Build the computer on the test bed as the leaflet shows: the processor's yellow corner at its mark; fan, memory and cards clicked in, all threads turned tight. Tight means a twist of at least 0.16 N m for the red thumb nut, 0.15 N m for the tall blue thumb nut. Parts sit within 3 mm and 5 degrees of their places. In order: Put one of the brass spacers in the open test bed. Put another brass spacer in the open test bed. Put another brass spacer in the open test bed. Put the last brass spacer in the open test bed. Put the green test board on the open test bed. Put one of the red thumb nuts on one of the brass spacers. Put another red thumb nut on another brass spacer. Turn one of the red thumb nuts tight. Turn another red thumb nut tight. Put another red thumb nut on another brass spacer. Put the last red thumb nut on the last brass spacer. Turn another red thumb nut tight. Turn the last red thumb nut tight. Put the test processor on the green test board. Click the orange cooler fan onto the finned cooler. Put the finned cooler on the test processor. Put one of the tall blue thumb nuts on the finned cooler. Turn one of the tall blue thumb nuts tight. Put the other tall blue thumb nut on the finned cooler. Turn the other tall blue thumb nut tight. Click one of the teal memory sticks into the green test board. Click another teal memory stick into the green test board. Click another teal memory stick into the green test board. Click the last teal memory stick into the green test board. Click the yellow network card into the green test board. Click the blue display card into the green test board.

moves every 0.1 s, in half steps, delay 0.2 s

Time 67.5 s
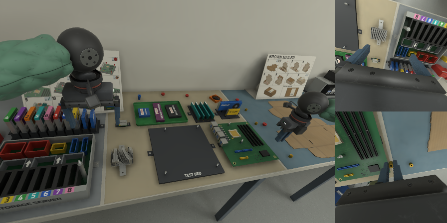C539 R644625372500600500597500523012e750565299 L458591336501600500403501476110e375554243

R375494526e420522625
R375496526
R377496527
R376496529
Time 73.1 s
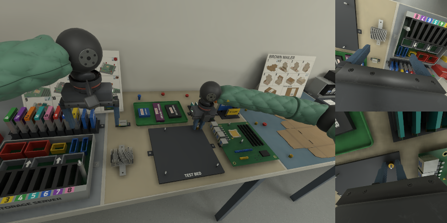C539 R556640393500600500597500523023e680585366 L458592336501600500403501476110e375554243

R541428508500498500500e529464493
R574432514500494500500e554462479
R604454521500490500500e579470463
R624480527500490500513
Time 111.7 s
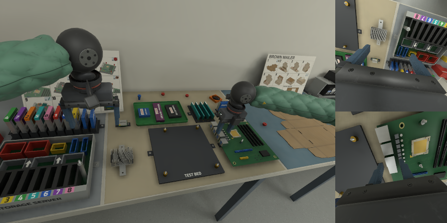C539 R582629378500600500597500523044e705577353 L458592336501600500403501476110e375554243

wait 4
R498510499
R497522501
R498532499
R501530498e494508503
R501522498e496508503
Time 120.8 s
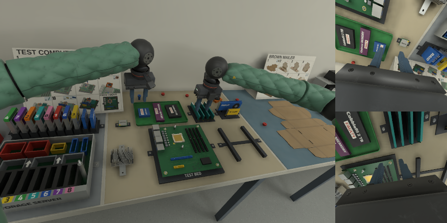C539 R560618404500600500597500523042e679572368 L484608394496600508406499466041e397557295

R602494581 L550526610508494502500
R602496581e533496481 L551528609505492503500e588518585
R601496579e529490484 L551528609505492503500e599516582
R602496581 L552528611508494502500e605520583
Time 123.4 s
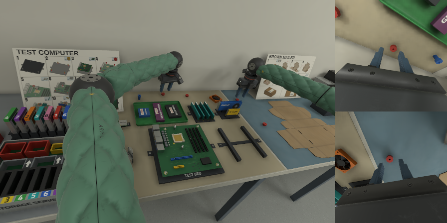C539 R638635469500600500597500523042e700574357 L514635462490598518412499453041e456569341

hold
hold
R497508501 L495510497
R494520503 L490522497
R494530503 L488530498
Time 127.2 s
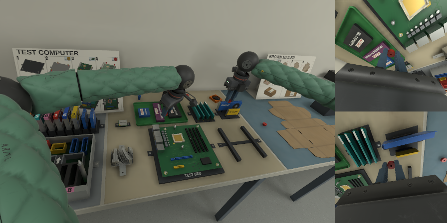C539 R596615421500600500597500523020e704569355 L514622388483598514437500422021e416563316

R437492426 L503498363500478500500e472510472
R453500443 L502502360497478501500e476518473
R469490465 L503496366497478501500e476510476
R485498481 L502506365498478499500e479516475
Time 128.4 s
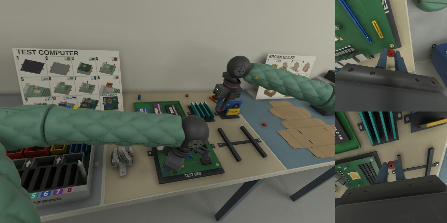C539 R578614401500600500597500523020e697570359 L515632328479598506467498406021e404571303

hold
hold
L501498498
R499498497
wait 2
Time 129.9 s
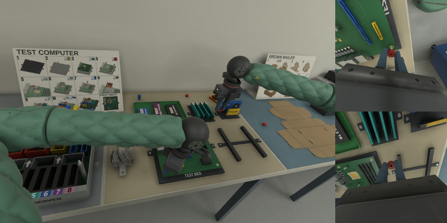C539 R578614401500600500597500523020e697570359 L516633328479598505468498405021e404572303

L499506497
L499506497
L499506497
hold
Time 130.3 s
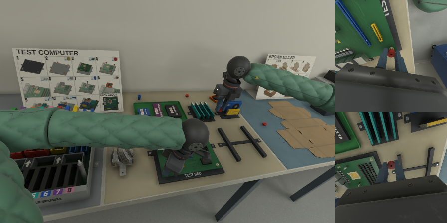C539 R578614401500600500597500523020e697570359 L516634328479598506468498405021e404574303

L499500497
hold
hold
R488504493500484500500 L499498497500500500510
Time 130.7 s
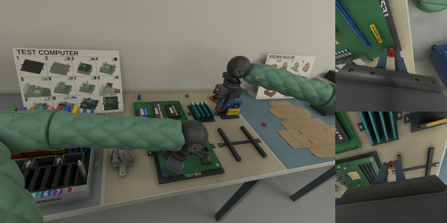C539 R578614401500600500597500523020e697570359 L516635328479598505468498405021e404574303

R473512488500466500500 L499498497500500500509
R451526481501442498500
R436536475500424500500 L499496497501496498500
R428542473500416500500 L498496499499482486500
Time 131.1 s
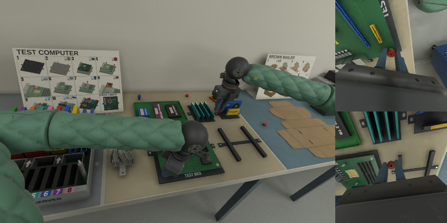C539 R576615400499600500594501534020e696570360 L516636328479598506468499405031e404574303

R432542475500418500500 L501496498494468472500
R440540477500428500500e446518525 L499496497494466469500e459520444
R454534480500442500500 L499496497497472476500
R474526486501464503500 L501498498500484487500
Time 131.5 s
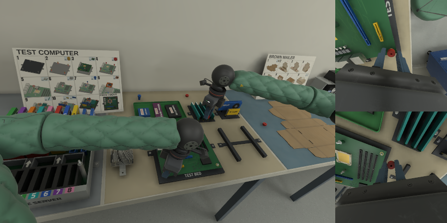C539 R563624395500600499562500578020e685575366 L516635328488599502479500402030e401577298

R488520493501484503500 L503500499500494496487
R499512497 L503500499
L503500499500500500500
hold
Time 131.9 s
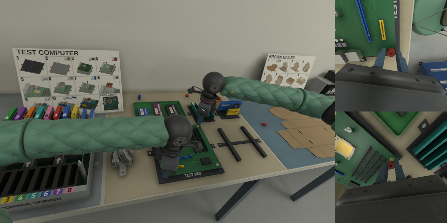C539 R556630392500600500537500593020e680577368 L516635328499600500492500400030e397578292

hold
L501500498500500500494
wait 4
R503498499
hold
hold
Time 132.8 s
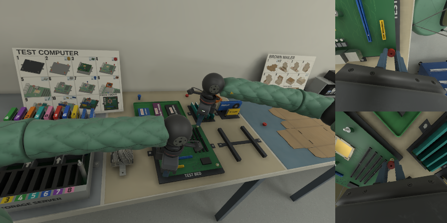C539 R556631392500600500537501593020e680577368 L516635328500600500492500400020e397578292

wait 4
R500498500
R502502501
R503504499
R501506498
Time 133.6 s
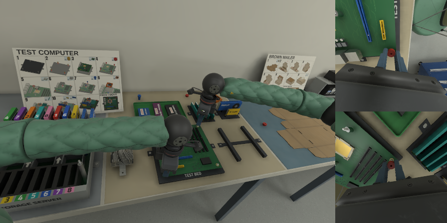C539 R556631393500600500537500593020e680577368 L516635328500600500492500400020e397578292

R501504498
R501506498
R501504498
R501506498
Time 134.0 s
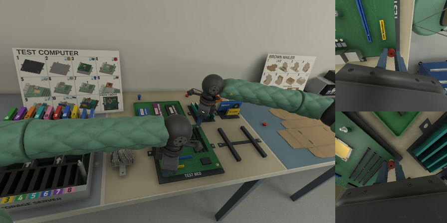C539 R556633393500600500537501593020e680578367 L516635328500600500492500400020e397578292

R501506498
R501508498
hold
hold
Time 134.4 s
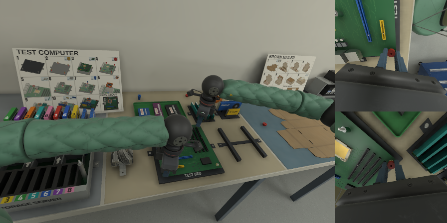C539 R556634393499600500537500593020e680579367 L516635328500600500492500400020e397578292

hold
R501498498500546500500 L501500498500546500500
R501498498498590499500 L501500498500590500500e499490502
R501498498498612499500 L501500498500612500500
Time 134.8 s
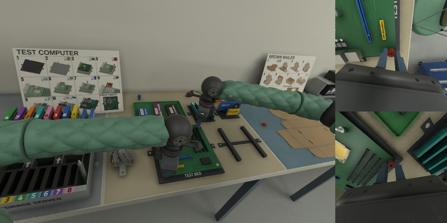C539 R556635393500600500537500593020e680579367 L516635328500600500492500400020e397578292

R501498498500614500500 L501500498500614500500
R501498498500614500500 L501500498500614500500e498482504
R499498497500612500500 L501500498500612500500
R499498497500612500500 L499500497500614500500
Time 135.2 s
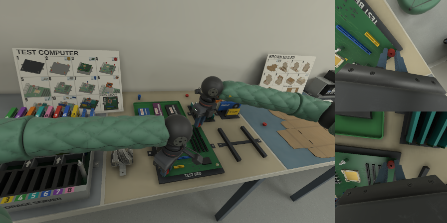C539 R556635393500600500589500546020e680582367 L516635328499600500429500429020e397576292

R499498497500614500500e493512501 L499500497498616499500
R499498497500612500500 L499500497499612502500
R499498497500612500500 L499500497499612502500e505486507
R499498497500614500500 L499500497500614500500
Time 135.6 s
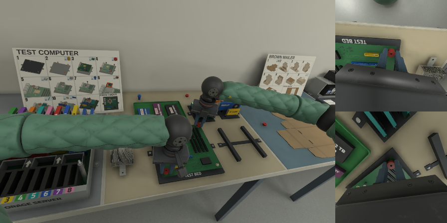C539 R557635393500600500595500467020e680585366 L516635328500600500400500503020e396572293

R499498497500614500500 L499500497500614500500e504486505
R499498497500614500500 L499500497500614500500
R499498497500612500500 L499500497499612502500e505488507
R499498497500612500500 L499500497499612502500
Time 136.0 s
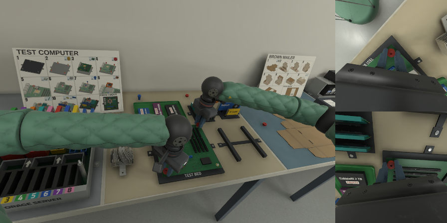C539 R557635393500600500541500409020e680587366 L517635328500600500433500575020e396569293

R498498499500614500500 L498500499499614502500e502486505
R498498499500614500500 L498500499500614500500
R498498499500614500500 L498500499500614500500e504486505
R498498499500612500500 L498500499500612500500
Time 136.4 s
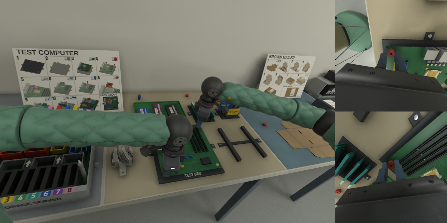C539 R557635393500600500463500407020e679591365 L517635328500600500507500600020e397566294

R498498499500612500500 L498500499500612500500
R498498499501616498500 L499500497500614500500e503488504
R500498500501612498500 L499500497500612500500
R500498500500614500500 L499500497500614500500
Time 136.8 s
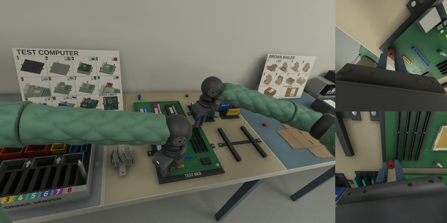C539 R557635393500600500407500463020e678596364 L516636328500600500578500563019e397563294

R500498500500612500500e492518498 L499500497500612500500e504488505
R500498500501614498500 L499500497500614500500
R501498498501616498500 L499500497500616500500
R501498498501614498500e490522497 L499500497500614500500e504488505
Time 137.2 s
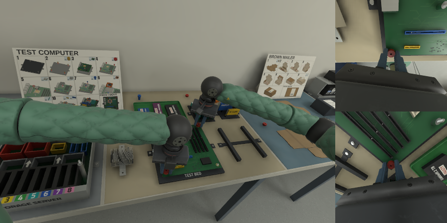C539 R556635393500600499409501541020e677600363 L516636328500600500599500489019e397560295

R501498498500612500500e486536492 L499500497500612500500
R501498498500594500500 L499500497500594500500
R501498498500552500500 L499500497499552502500
R501498498500516500500
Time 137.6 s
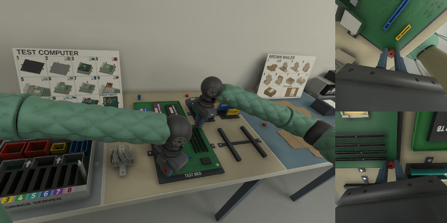C539 R556635393500600499467501594020e676605362 L516636328500600500560500420019e398556295

L498500499502502501500
hold
hold
L501498498500500500500
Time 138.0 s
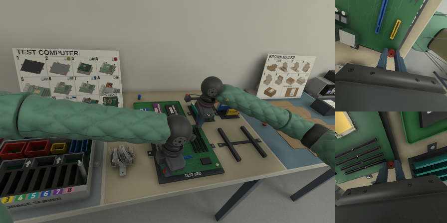C539 R556635393500600499489501599020e675608362 L516636328500600500540500408019e398555296

hold
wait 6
R501498498500462500510 L499498497501460503510
R499498497500422500508 L498500499501420503509
R499498497500400500500 L498500499500398500500e497518496
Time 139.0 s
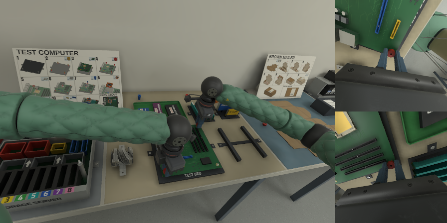C539 R556635393500600500489500599020e675607362 L516636328500600500540500408019e398556295

R498496499502390501500e500476509 L498498499500390500500
R499496497500386500500 L499496497502386501500
R500492500500386500500 L501494498502384501500
R502500496500388500500 L502502496500388500500
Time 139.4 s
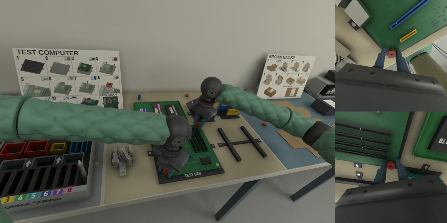C539 R556636393500600500432500573028e676604363 L516636328500600500587500451028e397558295

R503496499499388502500 L501498498500388500500
R503496499499388502500e498490504 L501498498502388501500e500516500
R501498498499386502500e499480506 L501498498502384501500
R499498497502386501500 L501498498500386500500
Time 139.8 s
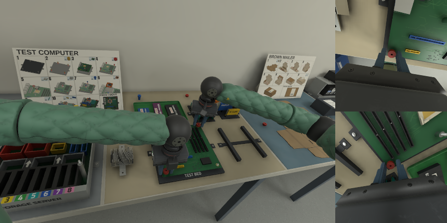C539 R556635393500600500400500501028e677598364 L516636328500600500596500530028e397561294

R500496500502386501500 L501498498500386500500
R501498498500388500500 L501498498500388500500e500516500
R501496498500388500500e497484505 L501498498500388500500
R502496496500386500500 L501498498502386501500
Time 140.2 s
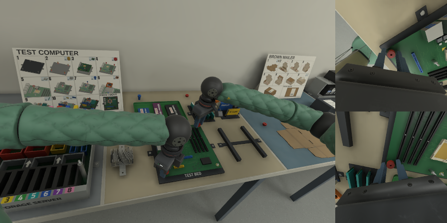C539 R556635393500600500431500428028e678593365 L516636328500600500543500590028e397565294

R501494498500384500500 L501496498502384501500
R501500498500388500500 L502500496500386500500
R500498500500388500500 L500496500500386500500
R501498498500388500500 L501498498500388500500
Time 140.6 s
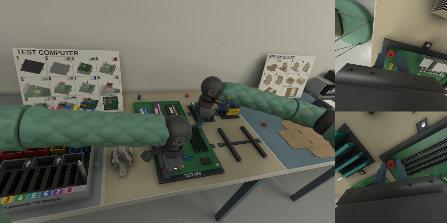C539 R556635393500600500505500400028e679589366 L516636327500600500464500593028e396567293

R501496498500386500500 L501498498502386501500e503520499
R501496498500388500500 L501498498502386501500
R501496498499388502500 L501496498500388500500e503516499
R502500496498386499500 L502498496501386498500
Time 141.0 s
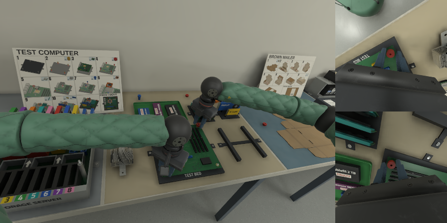C539 R556635393500600500576500435028e679586366 L516636328500600500407500538028e396571293

R501498498500388500500 L501498498500386500500e501518498
R498494499500388500500 L501498498500388500500
R501496498500386500500 L501498498502386501500e503518499
R501498498500386500500 L501498498502388501500
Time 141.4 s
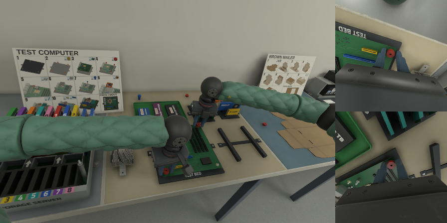C539 R556635393500600500600500508028e680583367 L516636327500600500408500460028e396574292

R501498498500386500500 L501498498500386500500e501518498
R501496498500398500489 L501498498500398500488
R501496498500438500500 L501498498500438500500
L501498498500476500500
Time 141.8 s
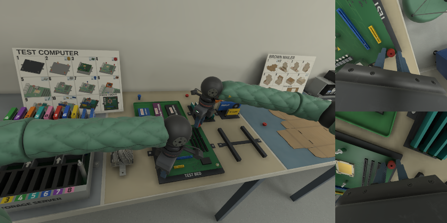C539 R556635393500600500561500579028e680580367 L516636328500600500467500405028e396578292

L501498498502496501500
hold
L501498498500500500496
hold
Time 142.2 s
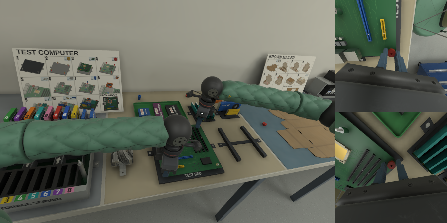C539 R556635393500600500538500593028e680579367 L516636328500600500495500400020e396579291

hold
R501498498500510500500 L501498498500510500500
R501498498500550500495e495504502 L501498498500550500500
R499498497500590500500 L501498498500590500500
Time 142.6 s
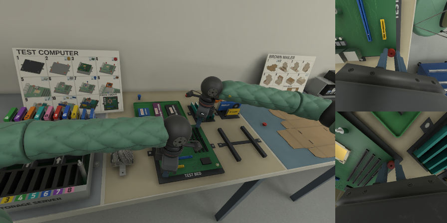C539 R556635393500600500538500593020e680579367 L516636328499600500495500400019e396579291

R499498497500610500500 L501498498500612500500e500480504
R499498497500614500500 L502498496498616499500
R499498497500614500500 L502498496498614499500
R499498497500616500500 L500498496498616499500
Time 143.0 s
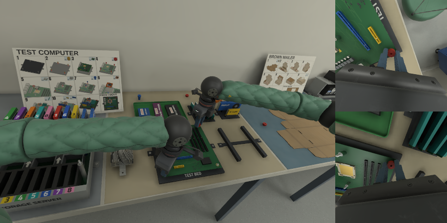C539 R556635393500600500579500561020e680580367 L516636328499600500445500417019e396577292

R499498497500616500500 L500498496500616500500e501484503
R497498496500616500500 L500496496500614500500
R497498496500614500500 L498496495499614502500
R497498496500616500500 L498496495499616502500e502484505
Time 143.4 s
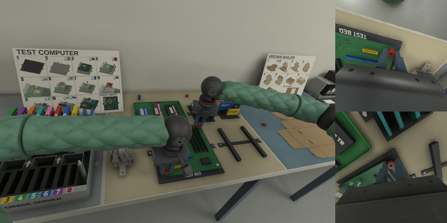C539 R557635393500600500599500484020e680584367 L516636328500600501401500483019e396573292

R497498496500612500500e493514501 L498496495499614502500
R497498496500612500500 L496496495499614502500
R497498496500614500500 L496496495499614502500
R496498498500616500500 L496496495499614502500e503488504
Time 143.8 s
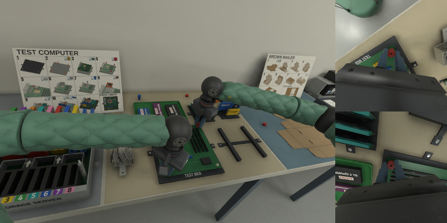C539 R557635393500600500556500417020e679587366 L517636328500600501420500560019e396570293

R496496498500616500500 L495496497499614502500
R496496498500614500500 L495496497499616502500e504484505
R496496498501614498500e487528500 L495496497499614502500
R496496498501614498500 L494496499501614503500e502480505
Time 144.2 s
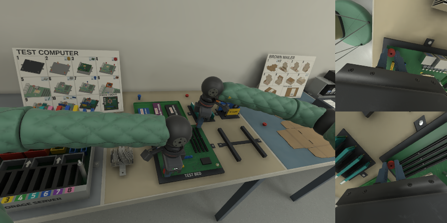C539 R557635393500600500477500403020e679590365 L517636328501600500490500599019e396567293

R496496500500614500500 L494496499501614503500
R496496500502612501500e490522497 L496496500501612503500
R497496501502614501500 L496496500502612501500
R497496501502616501500 L496496500502614501500
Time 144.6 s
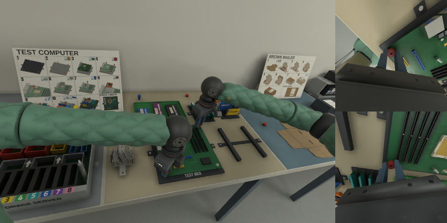C539 R557635393500600499413500450020e678596365 L517636327500600500566500575019e397563294

R497496501502614501500 L497496501502614501500e502486505
R497496501500614500500 L497496501502614501500
R498496499500614500500 L497496501500616500500
R498496499501614498500e491520500 L497496501500614500500e504486505
